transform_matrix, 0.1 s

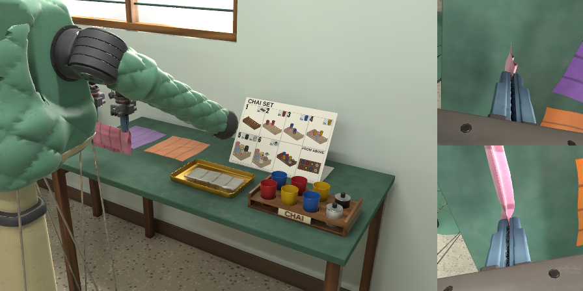R 561 88 945, 0 1 -100, 100 -8 0, 2. L 576 271 946, 0 0 -100, 100 -7 0, 2. Base. Camera -856 -1087 1626, 82 42 -39, 46 -89 1
right matrix: 0.075 0.997 0.001 0.561 0.997 -0.075 0.006 0.088 0.006 0.000 -1.000 0.945; gripper: 0.002
left matrix: 0.070 0.998 -0.002 0.576 0.998 -0.070 0.003 0.271 0.003 -0.002 -1.000 0.946; gripper: 0.002
base: 0.000 0.000 0.000

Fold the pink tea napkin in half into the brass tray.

right matrix: 0.076 0.997 -0.002 0.560 0.997 -0.076 0.002 0.048 0.002 -0.002 -1.000 0.947; gripper: 0.000
left matrix: 0.071 0.998 -0.002 0.574 0.998 -0.071 0.000 0.232 0.000 -0.002 -1.000 0.947; gripper: 0.005
